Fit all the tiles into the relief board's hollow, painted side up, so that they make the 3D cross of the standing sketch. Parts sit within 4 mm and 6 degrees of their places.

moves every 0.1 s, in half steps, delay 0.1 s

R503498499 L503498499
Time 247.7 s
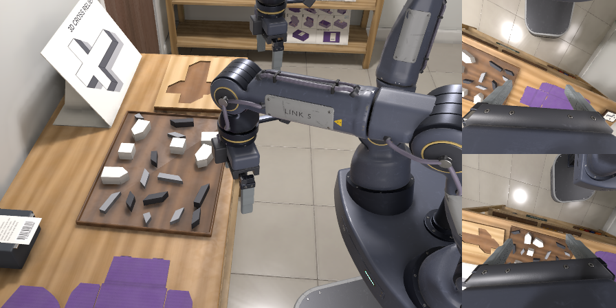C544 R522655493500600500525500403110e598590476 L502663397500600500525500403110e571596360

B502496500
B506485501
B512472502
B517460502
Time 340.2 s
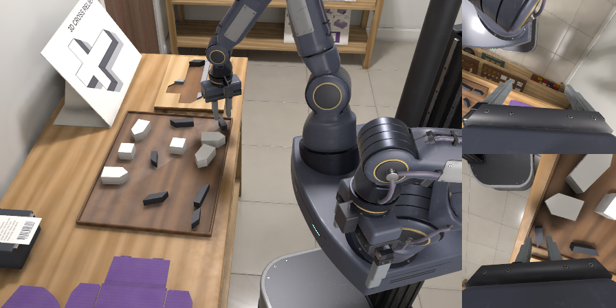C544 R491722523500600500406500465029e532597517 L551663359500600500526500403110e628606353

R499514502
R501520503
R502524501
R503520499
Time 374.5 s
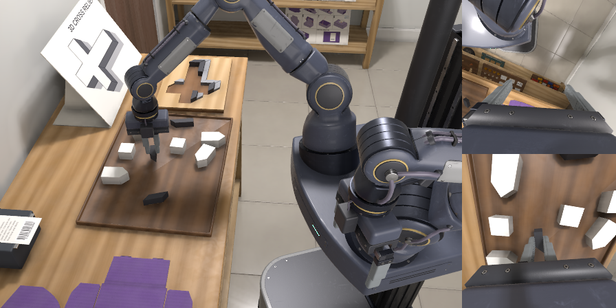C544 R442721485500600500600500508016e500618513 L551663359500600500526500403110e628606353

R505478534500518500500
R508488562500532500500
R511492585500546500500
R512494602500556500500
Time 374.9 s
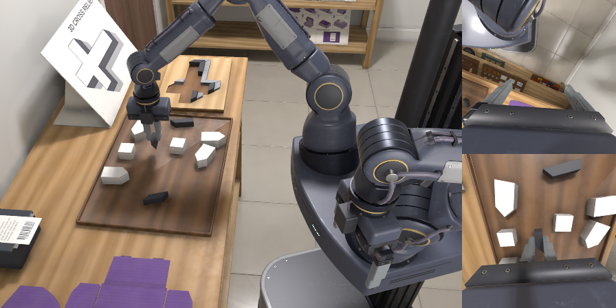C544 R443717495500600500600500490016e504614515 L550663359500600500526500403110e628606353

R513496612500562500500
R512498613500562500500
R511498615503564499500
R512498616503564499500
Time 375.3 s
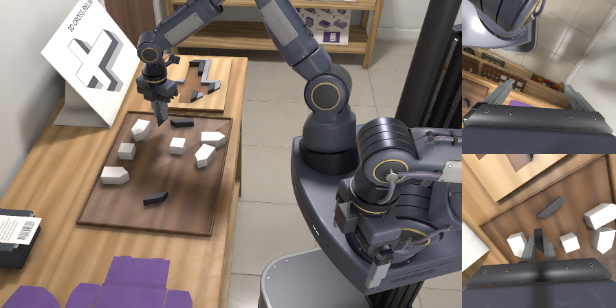C544 R446716520500600499584500446016e510613521 L550663359500600500526500403110e628606353

R513498614500562500500
R512498616500564500500
R512500613500564500500
R512500616502564501500
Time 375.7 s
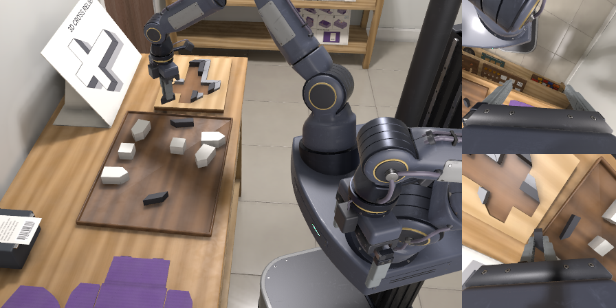C544 R448716542500600500554499416016e511615527 L551663359500600500526500403110e628606353

R513498612502560501500
R512500597500554500500
R511504585500548500500
R507512561502534501500
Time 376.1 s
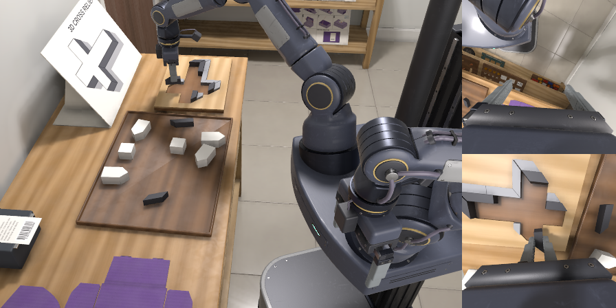C544 R451717569500600499506499400016e510621533 L551663359500600500526500403110e628606353

R504516538502522501500
R503516518
R501514506
R502510501
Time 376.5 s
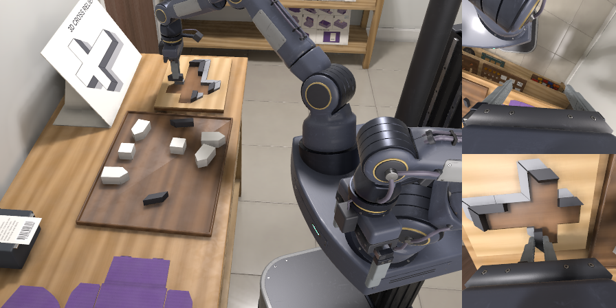C544 R451720576500600500492500400016e509626536 L550663359500600500526500403110e628606353

R503506499500500500500
hold
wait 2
R501500498500502500500
R501502498
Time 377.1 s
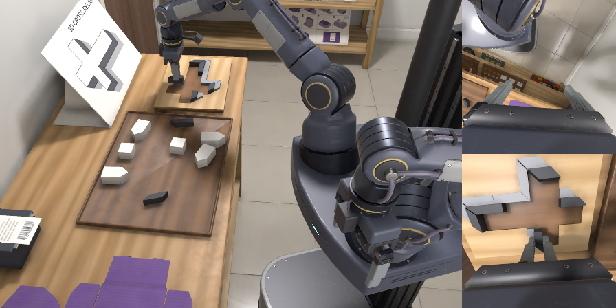C544 R451722576500600500492500400016e508627537 L550663359500600500526500403110e628606353

R501506498
R501510498
R502514501
R502516501
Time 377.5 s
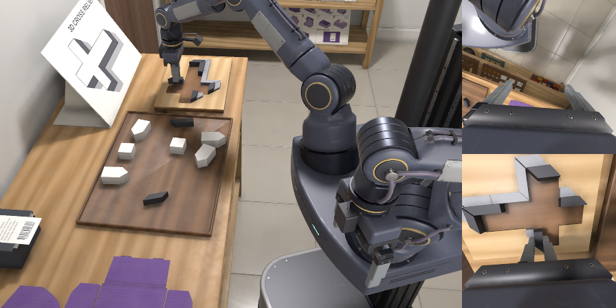C544 R451724576501600500491500400016e508628537 L550663359500600500526500403110e628606353

R502512501
R502506501
R502502501
R500500500
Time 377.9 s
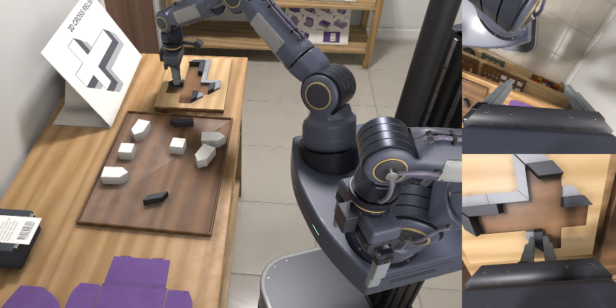C544 R451727577500600500491500400016e507630537 L550663359500600500526500403110e628606353

hold
hold
R503500499500500500510
hold
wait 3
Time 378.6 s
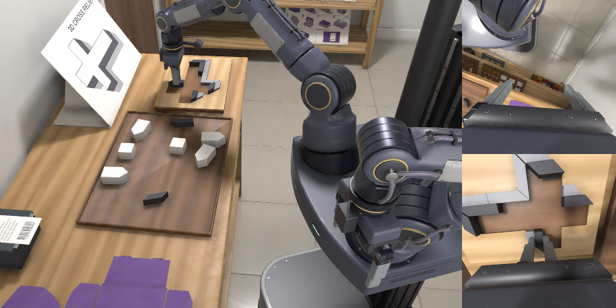C544 R451727577500600500491500400017e507630538 L551663359500600500526500403110e628606353

hold
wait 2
R501482498
R500466496500500500503
R500464481
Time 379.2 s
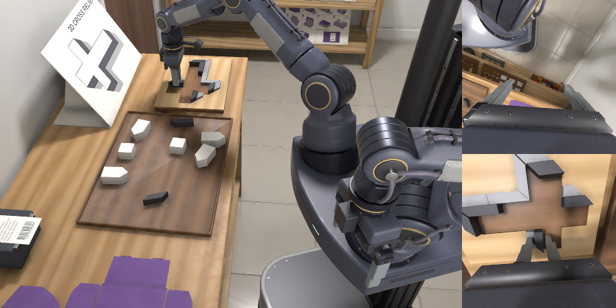C544 R451726577501600500491500400026e507629537 L550663359500600500526500403110e628606353

R501472461500496500500
R500478432500494500500
R501484408500494500500
R500490387500492500500
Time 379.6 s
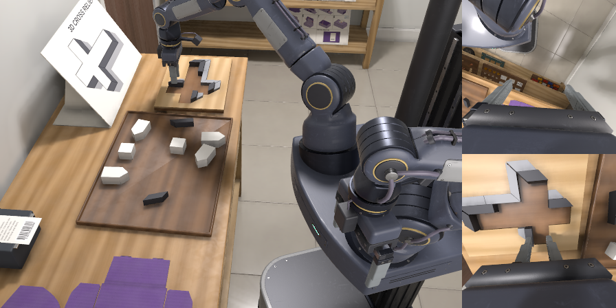C544 R451720568500600500493500400029e509622533 L550663359500600500526500403110e628606353

R499494377500490500500e511460464
R498496374500490500500
R500498372500492500500
R499498370500492500500
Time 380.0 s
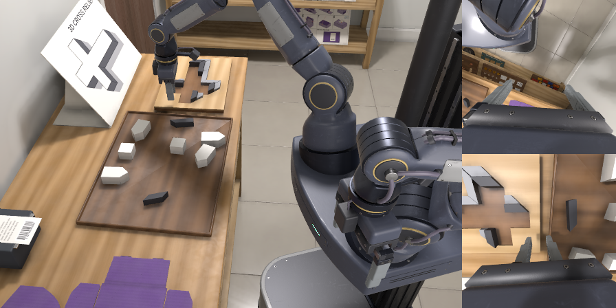C544 R450718542500600500500500400029e511613524 L550663359500600500526500403110e628606353

R501498371498490499500
R498498374497490501500
R498498374499490502500
R501498371500490500500
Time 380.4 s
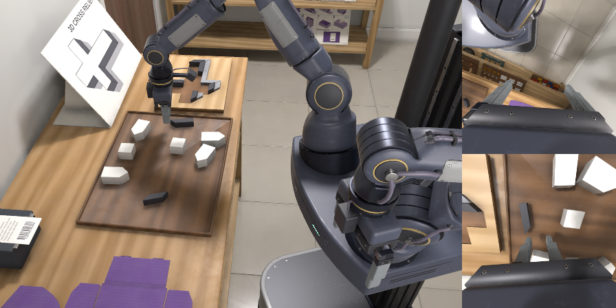C544 R450718514500600500507500400029e509609515 L550663359500600500526500403110e628606353

R500498375500492500500
R498500374498492499500
R500500372498490499500
R500498375500490500500
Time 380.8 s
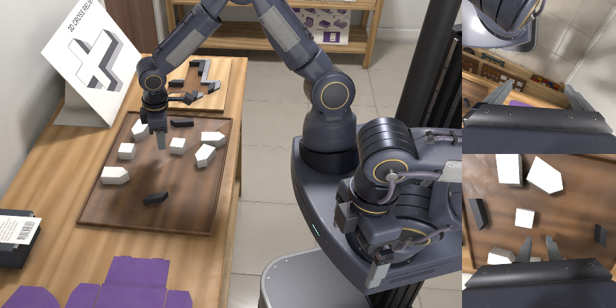C544 R449718485500600500514500401029e505608503 L550663359500600500526500403110e628606353

R499498377499490502500
R499500388499492502500
R500504406500494500500
R500510432498494499500
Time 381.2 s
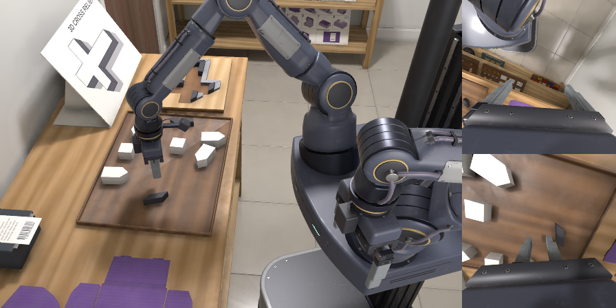C544 R448718458500600500521500402029e501610490 L551663359500600500526500403110e628606353

R500514458
R501514479
R501514494
R502508501
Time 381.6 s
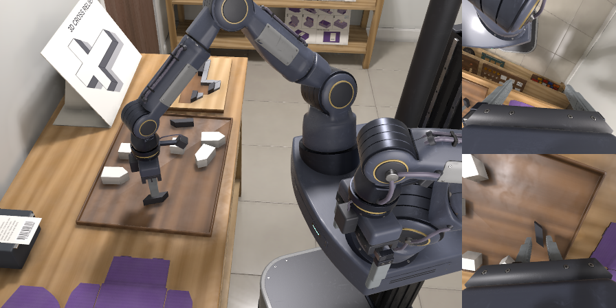C544 R448721447501600500523500403029e498613483 L551663359500600500526500403110e628606353

R501504503
R501502503
hold
hold
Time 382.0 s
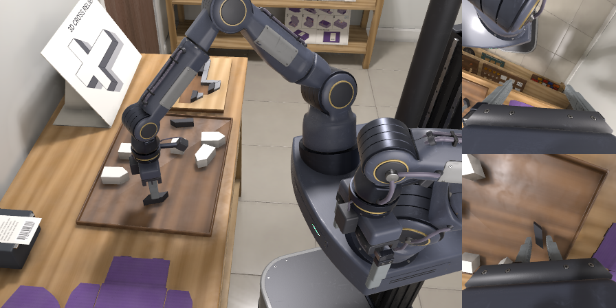C544 R448723447500600500523500403029e497614483 L551663359500600500526500403110e629606353

R502504501
R501512503
R501520503
R501522503
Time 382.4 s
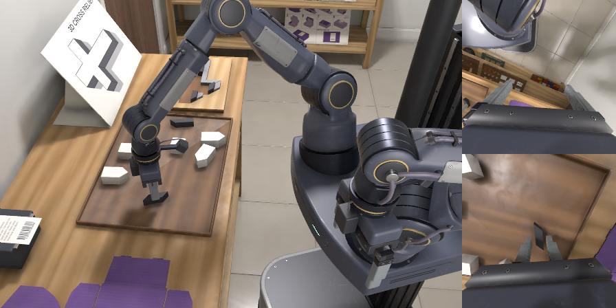C544 R448725448500600500523500403029e497615483 L551663359500600500526500403110e628606353

R502516501
R502508501
R500502500
hold
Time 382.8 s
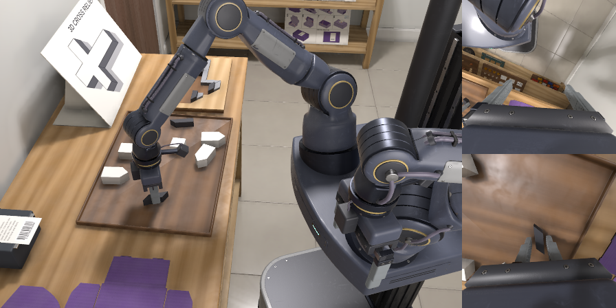C544 R448728448500600500523500403029e495617482 L551663359500600500526500403110e628606353

hold
R502498501500500500480
hold
hold
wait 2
